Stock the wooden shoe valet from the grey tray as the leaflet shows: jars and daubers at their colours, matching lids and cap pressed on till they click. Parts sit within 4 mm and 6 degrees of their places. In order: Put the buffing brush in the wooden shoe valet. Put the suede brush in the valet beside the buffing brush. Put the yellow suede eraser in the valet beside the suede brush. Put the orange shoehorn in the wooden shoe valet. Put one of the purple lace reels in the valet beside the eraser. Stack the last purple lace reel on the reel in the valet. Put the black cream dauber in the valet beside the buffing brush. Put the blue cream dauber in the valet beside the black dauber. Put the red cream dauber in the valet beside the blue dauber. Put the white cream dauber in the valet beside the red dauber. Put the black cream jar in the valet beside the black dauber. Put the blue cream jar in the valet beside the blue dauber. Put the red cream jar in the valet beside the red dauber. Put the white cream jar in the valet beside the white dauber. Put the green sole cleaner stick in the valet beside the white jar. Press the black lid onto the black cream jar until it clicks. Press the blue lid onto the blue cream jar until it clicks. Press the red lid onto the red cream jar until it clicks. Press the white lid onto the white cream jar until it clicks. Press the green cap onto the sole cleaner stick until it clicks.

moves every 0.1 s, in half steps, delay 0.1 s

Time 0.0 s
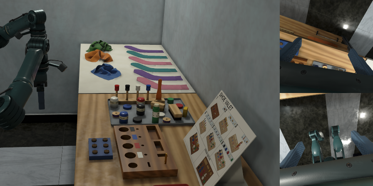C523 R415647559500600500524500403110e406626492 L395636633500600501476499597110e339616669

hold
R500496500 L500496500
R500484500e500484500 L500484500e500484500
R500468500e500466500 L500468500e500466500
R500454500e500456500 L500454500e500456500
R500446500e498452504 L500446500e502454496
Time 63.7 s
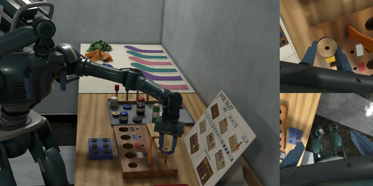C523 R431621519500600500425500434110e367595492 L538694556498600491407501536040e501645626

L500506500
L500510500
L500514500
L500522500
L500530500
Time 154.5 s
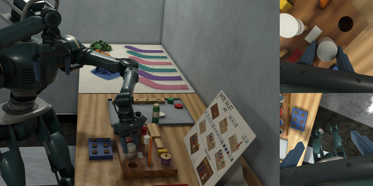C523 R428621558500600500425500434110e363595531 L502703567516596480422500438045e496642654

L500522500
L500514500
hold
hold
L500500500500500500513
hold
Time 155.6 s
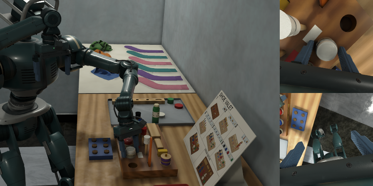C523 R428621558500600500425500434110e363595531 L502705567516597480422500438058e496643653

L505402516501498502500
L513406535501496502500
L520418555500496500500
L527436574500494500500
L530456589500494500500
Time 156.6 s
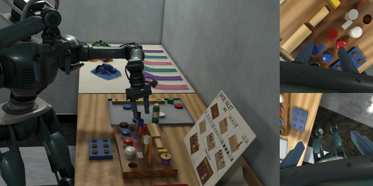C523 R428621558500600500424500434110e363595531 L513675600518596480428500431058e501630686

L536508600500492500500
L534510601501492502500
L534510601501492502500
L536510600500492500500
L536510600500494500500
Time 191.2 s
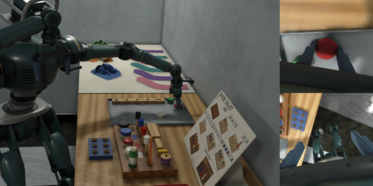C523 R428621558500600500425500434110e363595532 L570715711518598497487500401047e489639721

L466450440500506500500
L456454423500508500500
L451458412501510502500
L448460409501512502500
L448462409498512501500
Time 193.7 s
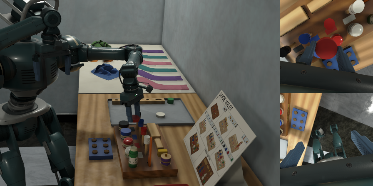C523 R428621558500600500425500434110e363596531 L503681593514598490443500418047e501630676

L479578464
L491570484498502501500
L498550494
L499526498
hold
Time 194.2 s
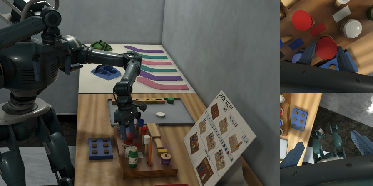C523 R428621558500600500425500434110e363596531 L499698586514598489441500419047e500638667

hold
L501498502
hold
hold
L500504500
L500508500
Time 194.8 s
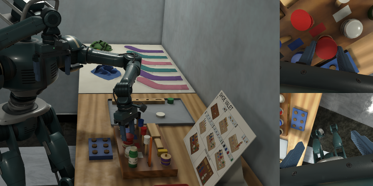C523 R428621558500600500425500434110e363596531 L499698586514598489441500419047e500638667

L501512502e500498500
L500514500
L500514500
L500518500
L500520500
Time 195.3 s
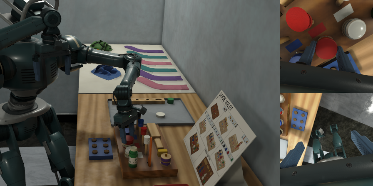C523 R428621558500600500425500434110e363595531 L499701586514598489441500419047e500639667

L500524500
L500528500
L498532501
hold
hold
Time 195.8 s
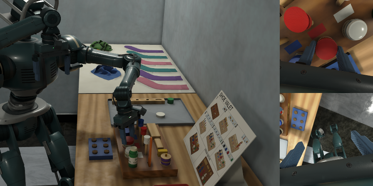C523 R428621558500600500425500434110e363595531 L499702586516598488440500420048e500640667

L498528501
hold
L498526501
L498516501
L498504501
L498496501
L498490501
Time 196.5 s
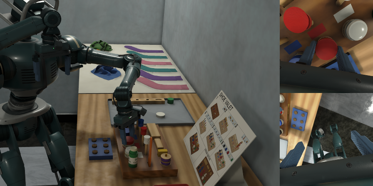C523 R428621558500600500425500434110e363595531 L499702586515598489441500419047e500640667

hold
L500494500
hold
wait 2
L500504500
L500510500
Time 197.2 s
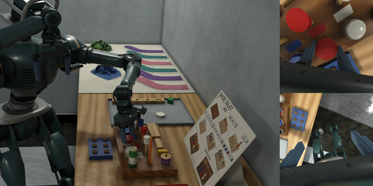C523 R428621558500600500425500434110e363595531 L499701586514598489441499419047e500639667

hold
hold
hold
L500500503502500499522
hold
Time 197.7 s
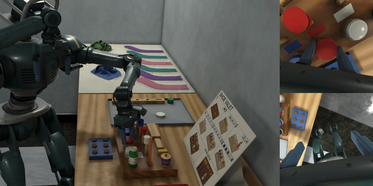C523 R428621558500600500425500434110e363595531 L499702586514598489441500419048e500640667

L500500500500500500500
hold
hold
hold
L501482502
L501448504
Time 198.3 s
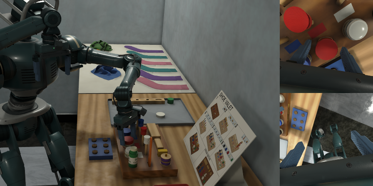C523 R428621558500600500425500434110e363595531 L499702586515598489441500419069e500640667

L507418512
L513408528
L521416546501500502500
L530432565
L537452582502500503500
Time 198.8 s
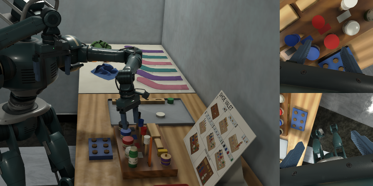C523 R428621558500600500425500434110e363595531 L502683592514598489441500419069e501632673

L542472591e497486584
L543488593502502503500
L542498595
L542506595502500503500
L544514594
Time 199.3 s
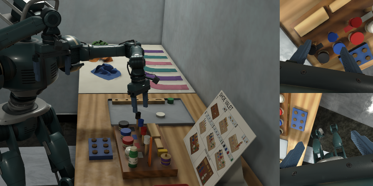C523 R428621558500600500425500434110e363596531 L512676616512599490440500420069e499630696

L544518594504500502500
L544520594
L543522593501502502500
L543526593501502502500
L542528591502500503500
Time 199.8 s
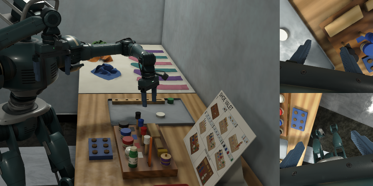C523 R428621558500600500425500434110e363596531 L524681641510599492440500420069e492633716

L542532591
L540534589501500502500
L540540589
L538548583503500500500
L535558579
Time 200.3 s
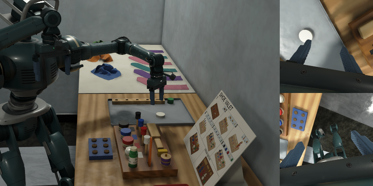C523 R428621558500600500425500434110e363596531 L535690665508599493439499421069e484634728

L529566563501500502500
L519570540
L509556519
L502526506
hold
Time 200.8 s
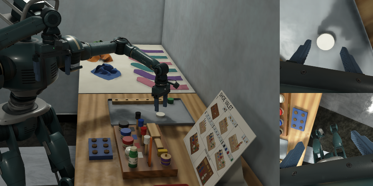C523 R428621558500600500425500434110e363596531 L541706679507600494439500421069e482636731

hold
hold
L502518499
L502538499503502500500
L502546499
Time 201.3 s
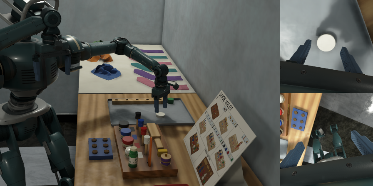C523 R428621558500600500425500434110e363596531 L542708679508600494439500420069e482636731

L500538500500500500500
L500522500
hold
hold
hold
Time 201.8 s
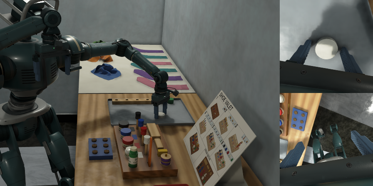C523 R428621558500600500425500434110e363596531 L542716679507600495439500421069e484637729

L500500500500500500460
L500500500500500500460
L500500500500500500460
L500500500500500500460
L500500500500500500460
L500500500500500500490
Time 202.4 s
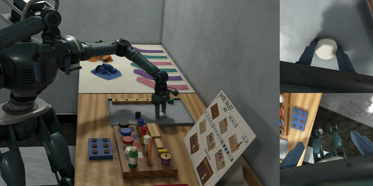C523 R428621558500600500425500434110e363596531 L542716679507600495439500421048e483637729

L500500500500500500490
L500500500500500500490
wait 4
L498472497
L496442491
L491422474
L484418455
L478424436
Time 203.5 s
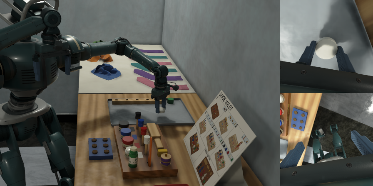C523 R428621558500600500425500434110e363596531 L541706677508600495439500421047e482636730

L472434424e520490473
Re496494498 L470444415e527488463
L468452409e531490455
Re503508500 L466462406e532492449
L465466404500498500500
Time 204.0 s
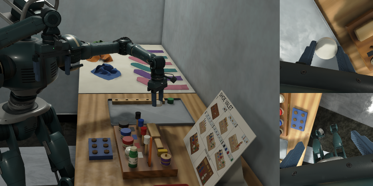C523 R428621558500600500424500434110e363595531 L534688656507600495439500421047e488634722

L465470404
L465474401
L465478401
L464480400
L464484400
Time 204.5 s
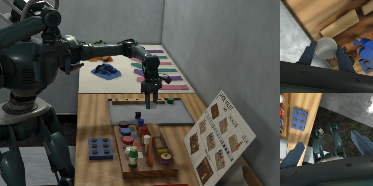C523 R428621558500600500425500434110e364596531 L524681630507600495440501420047e497631705

L464486400
L464488400e511488413
L464492400e505484408
L464496400498498501500
L464502400
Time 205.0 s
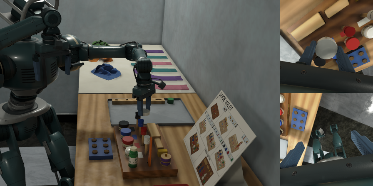C523 R428621558500600500424500434110e364595531 L515677603507600495440500420047e501628681

L464508400
L464520403499500498500
L467534408
L470550415
L478566439
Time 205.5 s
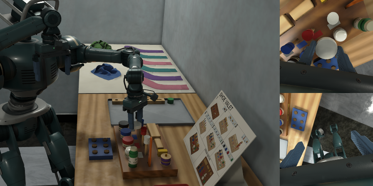C523 R428621558500600500425500434110e364596531 L505681577507600495441500420047e497630656

L486574461
L494564482
L498548494
L500524500
L501508502
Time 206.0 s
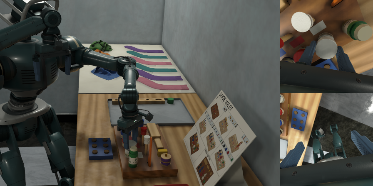C523 R428621558500600500425500434110e364596531 L502697567507600495441500420047e493638646

hold
hold
L500504500
L502508499503498500500
L502512499
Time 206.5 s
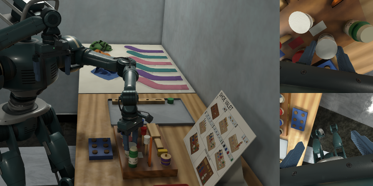C523 R428621558500600500425500434110e364596531 L502698568507600494441500420047e493638646

L500514500500500500500
L500516500
L500518500
L500520500
L500524500
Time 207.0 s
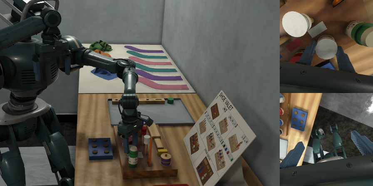C523 R428621558500600500425500434110e364596531 L502702567507600495441500419047e493640645

L500528500
L500532500
hold
L501530502
hold
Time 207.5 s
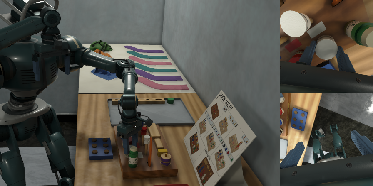C523 R427621558500600500425500434110e364596531 L502702567507600494441500419047e493640645

hold
L498516501
L498504501
L500496500
L500490503
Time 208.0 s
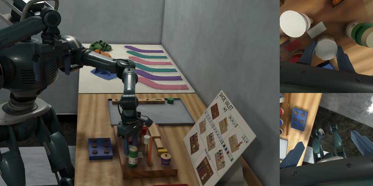C523 R428621558500600500425500434110e364596531 L502702567508600494441500419047e493640645

L498490501
L500494500
hold
hold
L500504500
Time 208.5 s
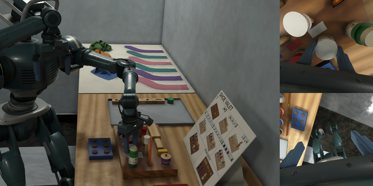C523 R428621558500600500425500434110e364596531 L502701567507600495441500419047e493640645

L500508500
L500508500
hold
hold
L500500500500500500514
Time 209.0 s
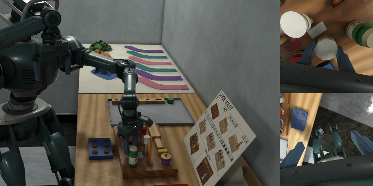C523 R428621558500600500425500434110e364596531 L502702567507600495441500419047e493640645

hold
hold
hold
L500494500
L500464503
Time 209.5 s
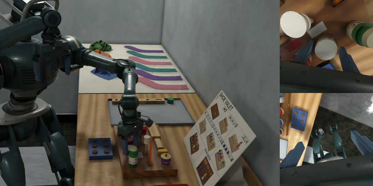C523 R428621558500600500425500434110e364596531 L502702567507600495441500419061e493640645

L503430508
L508410521
L515408538
L522422561499500498500
L529438578
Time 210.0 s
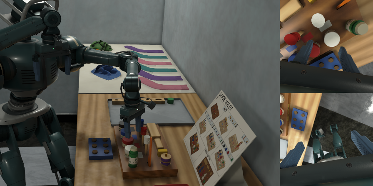C523 R428621558500600500425500434110e364596531 L504683573507600495441500419061e495632650

L533458590499500498500
L537474595499500498500
L537488599499500498500e513492597
L537496599499502498500
L537504599499502498500
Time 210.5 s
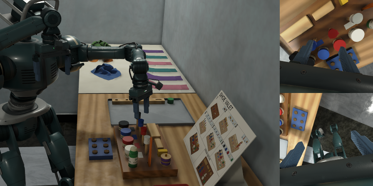C523 R428621558500600500425500434110e364596531 L513674598510599493441500419061e501628674

L537510599499500498500
L537514599500500497500
L537518599499500496500
L536520597
L536520597499500498500
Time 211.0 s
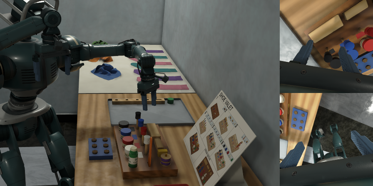C523 R428621558500600500425500434110e364596531 L523678625513599491440500420061e498630700

L536520597499500498500
L537520599499500498500
L538520596498502497500
L537520599
L536520597498500497500
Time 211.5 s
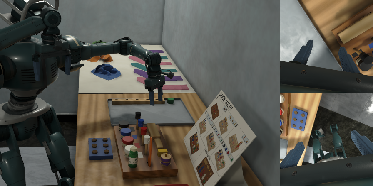C523 R428621558500600500425500434110e364596531 L533683651515598489440500420061e489633721

L536520597
L537520599499500498500
L536520597498500497500
L538520596
L536520597498500497500
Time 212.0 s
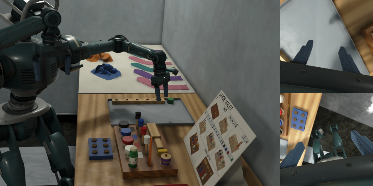C523 R428621558500600500425500434110e364596531 L543689677517598487440500420061e479634734

L536522597
L536522597500500497500e481504519
Re503504500 L538524596499500496500e487508512
L538524596
L536524597498500497500
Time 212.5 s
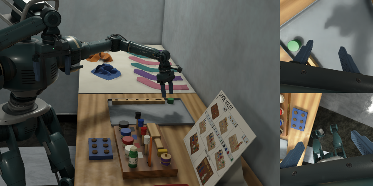C523 R428621558500600500425500434110e364596531 L553695703519597486439500420061e473634740

L534528594
L530534579499500498500
L524536557
L512524533500500497500
hold
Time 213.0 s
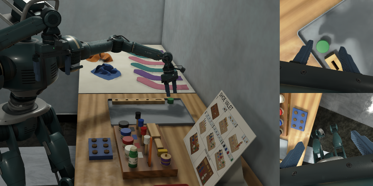C523 R428621558500600500425500434110e364596531 L560703723520597484439500421061e475635738

hold
hold
L500516500500500500496
L501532502
L501540502
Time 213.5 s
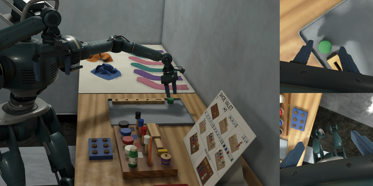C523 R428621558500600500425500434110e364596531 L560705724521596484439500421057e475635738

L500540500
L499538498
L500532500
L501518502
hold
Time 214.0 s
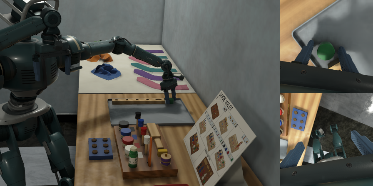C523 R428621558500600500425500434110e364596531 L560715724521596484439500421057e478636735

L499500498
hold
hold
L501500502500500500460
L500500500500500500460
L500500500500500500460
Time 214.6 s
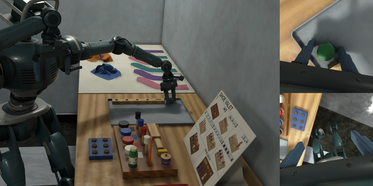C523 R428621558500600500425500434110e364596531 L561715724521596484439500421056e478636735

L500500500500500500460
L500500500500500500462
hold
hold
hold
L497474492
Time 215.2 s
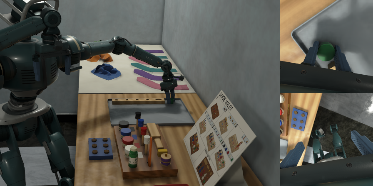C523 R428621558500600500425500434110e364596531 L561715724521596484439500421036e478636735

L494448478
L485436452
L478440429
L473446416
L471452410
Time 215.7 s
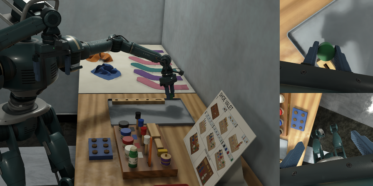C523 R428621558500600500425500434110e364596531 L558703715522596484439501421036e474634739

L471458405
L471460402
L470464401
L470466401
L468468402
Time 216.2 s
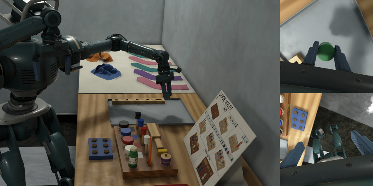C523 R428621558500600500425500434110e364596531 L550692689522596484439501421036e474634738

L468470402
L470470401
L470472401e537498459
Re497496500 L470472401500498500500e539490452
L470474401
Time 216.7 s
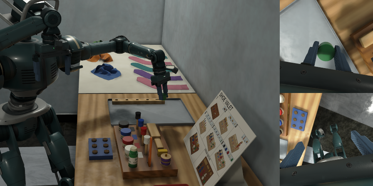C523 R428621558500600500425500434110e364596531 L541683663521596484439500421036e482634730

L469472399
L467476400
L469476399
L469474399
L469476399
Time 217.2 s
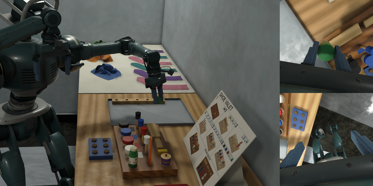C523 R428621558500600500425500434110e364596531 L533676636521596484440500420036e493631714

L470478401
L469480399e522482412
L467480398e517482408
L469482399e512484407
L469484399e505484405
